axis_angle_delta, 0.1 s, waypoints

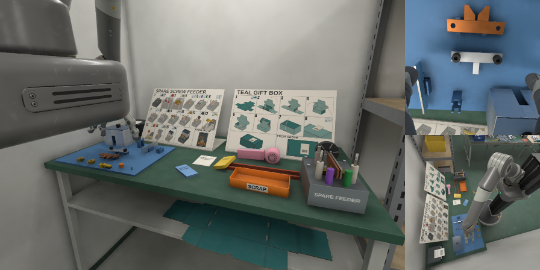R 529 357 899, 1 1 -100, -7 100 1, 149, tips 0 -87 176, 30 122 159, 0 86 178, -30 125 157. Base. Camera -99 -325 1130, 87 40 -27, 42 -91 -1

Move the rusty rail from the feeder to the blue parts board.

position: 0.0 -1.6 0.7; rotation: 0.92 0.38 -0.10 0.8; gripper: 14.7; thumb: 0.0 0.2 0.0; index: 0.0 0.3 -0.3; middle: 0.0 -0.2 0.0; ring: 0.0 -0.1 0.1
base: 0.0 0.0 0.0
